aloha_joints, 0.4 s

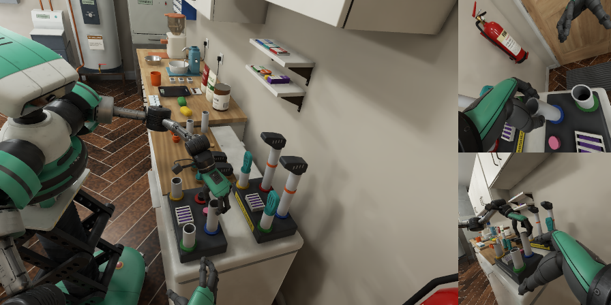R joints 47 42 -19 50 128 -95 -38, 516 -286 178, -35 82 -45, 71 55 45, 96, tips 15 -12 123, 21 106 124, 4 106 125, -13 107 122, -28 104 102. L joints 80 20 -69 84 61 -70 20, 570 -44 186, 2 1 -100, -77 64 0, 36, tips 15 -19 124, 23 -69 125, 7 -71 126, -11 -43 56, -22 -41 51. Torso joints 296. Base. Camera 551 -627 857, 6 80 -60, 99 2 12
[1.396, 0.342, -1.198, 1.460, 1.062, -1.215, 0.354, 0.38, 0.015, -0.019, 0.124, 0.023, -0.069, 0.125, 0.007, -0.071, 0.126, -0.011, -0.043, 0.056, -0.022, -0.041, 0.051, 0.824, 0.727, -0.335, 0.876, 2.237, -1.664, -0.664, 1.00, 0.015, -0.012, 0.123, 0.021, 0.106, 0.124, 0.004, 0.106, 0.125, -0.013, 0.107, 0.122, -0.028, 0.104, 0.102, 0.296, 0.000, 0.000, 0.000]

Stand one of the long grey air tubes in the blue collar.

[1.431, 0.336, -1.173, 1.456, 1.088, -1.256, 0.347, 0.58, 0.015, -0.008, 0.124, 0.023, -0.083, 0.125, 0.007, -0.084, 0.125, -0.011, -0.041, 0.060, -0.021, -0.039, 0.054, 0.823, 0.727, -0.334, 0.877, 2.237, -1.664, -0.664, 1.00, 0.015, -0.012, 0.123, 0.021, 0.106, 0.124, 0.004, 0.106, 0.125, -0.013, 0.107, 0.122, -0.028, 0.104, 0.102, 0.296, 0.000, 0.000, 0.000]
